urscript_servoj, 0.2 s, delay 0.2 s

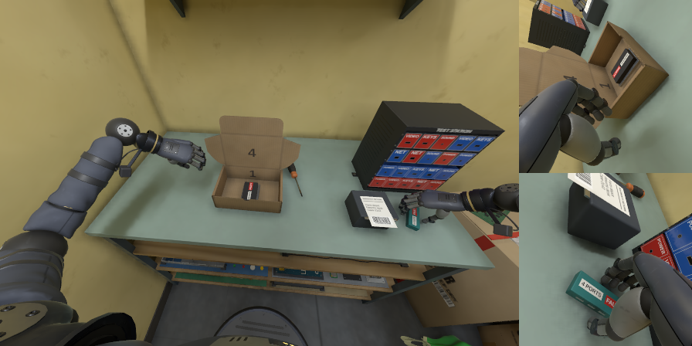R joints 66 71 -85 60 135 -64 -95, 517 -506 18, 8 1 -100, 42 91 4, 53, tips 15 14 125, 21 81 125, 4 83 125, -12 84 122, -27 86 109. L joints 35 53 -17 97 92 -79 -77, 550 301 140, 42 -5 -90, 1 100 -5, 34, tips 15 -23 124, 21 -71 125, 4 -71 125, -12 -71 121, -27 -74 109. Torso joints 708. Base. Head 7 46. Camera 130 10 571, 69 8 -72, 12 -99 0
servoj([1.1578, 1.2375, -1.4848, 1.0470, 2.3488, -1.1132, -1.6568]) # right
rq_move(115) # right
set_thumb([0.015, 0.014, 0.125]) # right
set_index([0.021, 0.081, 0.125]) # right
set_middle([0.004, 0.083, 0.125]) # right
set_ring([-0.012, 0.084, 0.122]) # right
set_little([-0.027, 0.086, 0.109]) # right
servoj([0.6063, 0.9231, -0.3053, 1.6902, 1.6026, -1.3808, -1.3475]) # left
rq_move(166) # left
set_thumb([0.015, -0.023, 0.124]) # left
set_index([0.021, -0.071, 0.125]) # left
set_middle([0.004, -0.071, 0.125]) # left
set_ring([-0.012, -0.071, 0.121]) # left
set_little([-0.027, -0.074, 0.109]) # left
set_torso([0.708])
set_base([0.000, 0.000, 0.0000])
set_head([0.1197, 0.7999])

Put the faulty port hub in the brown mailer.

servoj([1.1537, 1.2351, -1.4834, 1.0444, 2.3496, -1.1107, -1.6600]) # right
set_index([0.021, 0.079, 0.125]) # right
set_middle([0.004, 0.079, 0.125]) # right
set_ring([-0.012, 0.080, 0.122]) # right
set_little([-0.027, 0.082, 0.109]) # right
set_thumb([0.015, -0.022, 0.124]) # left
set_ring([-0.012, -0.072, 0.121]) # left
set_base([0.000, 0.000, 0.0004])
